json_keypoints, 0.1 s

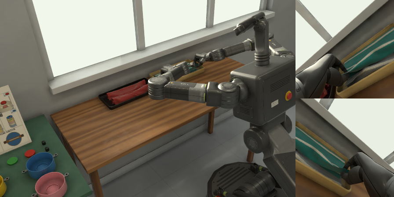R 648 -123 47, 41 0 -91, 91 0 41, 0, tips 15 41 123, 16 55 124, 7 45 63, -11 43 56, -22 42 51. L 648 133 47, 41 1 -91, -91 0 -41, 0, tips 16 -40 123, 16 -55 124, 7 -45 63, -10 -43 56, -22 -42 51. Base. Camera -628 1077 937, 71 -44 -55, -56 -83 -6
{"right": {"points": [599.2, -122.4, 156.1, 639.1, -122.7, 42.5, 657.3, -122.7, 50.7], "thumb": [15.3, 40.7, 123.2], "index": [16.3, 55.1, 124.5], "middle": [6.6, 45.2, 62.7], "ring": [-10.5, 43.1, 55.7], "little": [-22.1, 41.6, 50.7]}, "left": {"points": [599.4, 132.6, 156.2, 639.1, 133.3, 42.5, 657.3, 133.3, 50.6], "thumb": [15.6, -39.9, 123.0], "index": [16.4, -54.7, 123.9], "middle": [6.6, -44.9, 63.1], "ring": [-10.1, -42.7, 55.7], "little": [-21.9, -41.6, 50.6]}, "base": [0.0, 0.0, 0.000]}

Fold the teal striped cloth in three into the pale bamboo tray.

{"right": {"points": [599.3, -122.6, 156.9, 639.0, -122.9, 43.2, 657.4, -122.9, 51.4], "thumb": [16.3, 44.6, 121.2], "index": [17.3, 50.1, 122.5], "middle": [6.6, 44.2, 65.7], "ring": [-10.5, 41.1, 57.7], "little": [-21.1, 40.6, 52.7]}, "left": {"points": [599.1, 133.3, 156.9, 638.7, 134.0, 43.2, 657.1, 134.0, 51.4], "thumb": [16.4, -48.9, 119.6], "index": [17.4, -47.4, 121.3], "middle": [6.5, -44.9, 62.9], "ring": [-10.3, -43.0, 55.4], "little": [-21.3, -41.2, 51.2]}}
